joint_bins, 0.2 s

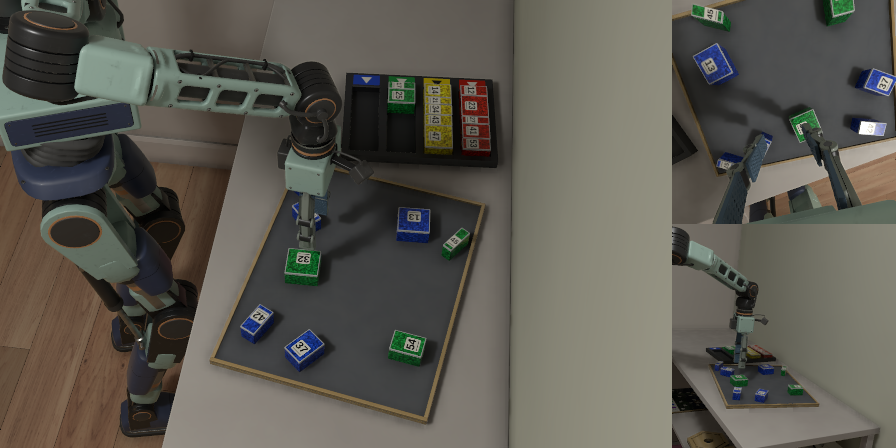R joints -80 -63 -107 112 -69 66 34, 336 -337 92, 0 0 -100, -50 -87 0, 62. Torso joints 425. Base. Camera 113 -1249 1288, 17 59 -79, 97 -25 2

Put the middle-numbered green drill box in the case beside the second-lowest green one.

139 123 127 124 125 129 94 115 128 128 128 128
